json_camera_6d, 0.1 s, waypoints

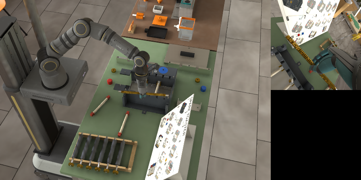R 41 16 1644, 3 33 95, -6 94 -32, 9, tips 13 29 105, 17 51 105, 4 50 106. Base. Camera 1458, -3 -64 -77
{"arm": {"position": [0.041, 0.016, 1.644], "rotation": [0.998, 0.048, -0.045, -0.060, 0.944, -0.323], "gripper": 0.009, "thumb": [0.013, 0.029, 0.105], "index": [0.017, 0.051, 0.105], "middle": [0.004, 0.050, 0.106]}, "base": [0.000, 0.000, 0.000]}

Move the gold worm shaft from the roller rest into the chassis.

{"arm": {"position": [0.051, 0.026, 1.713], "rotation": [0.977, 0.171, -0.129, -0.201, 0.943, -0.265], "gripper": 0.000, "thumb": [0.013, 0.046, 0.098], "index": [0.017, 0.041, 0.102], "middle": [0.004, 0.043, 0.103]}, "base": [0.000, 0.000, 0.000]}
